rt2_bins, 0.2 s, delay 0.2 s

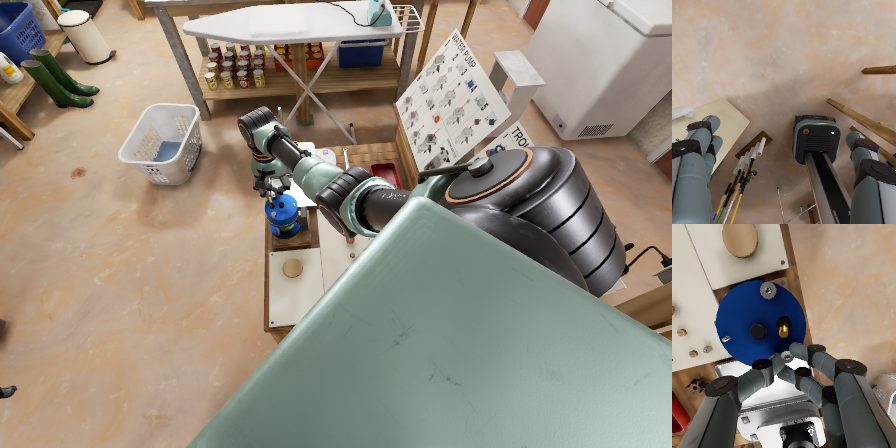R 596 -373 969, 0 1 -100, 82 57 0, 0, tips 0 -7 144, 12 13 146, -12 -1 143. L 552 336 1086, 0 0 -100, 0 -100 0, 126, tips 0 75 145, 12 -74 147, -12 -74 147. Base. Head -50 57. Camera 100 -55 1674, 35 -42 -84, -76 -64 0

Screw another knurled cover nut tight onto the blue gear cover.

0 127 128 128 129 128 113 255 128 128 128 128 128 128 128 128 128 128 128 128 128 128 128 0 128 128 128 128 128 128 128 128 128 128 128 128 128 128
